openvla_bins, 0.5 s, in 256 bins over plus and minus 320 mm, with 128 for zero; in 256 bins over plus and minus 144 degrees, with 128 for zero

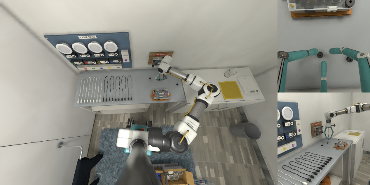R 227 -148 1078, 0 35 94, -87 -46 17, 31, tips 0 -22 200, 19 11 199, -19 11 200. Base. Camera 1042, 0 -34 -94

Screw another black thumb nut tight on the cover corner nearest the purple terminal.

131 124 136 128 124 117 46 128 128 128 128 128 128 128 128 128 128 128 128
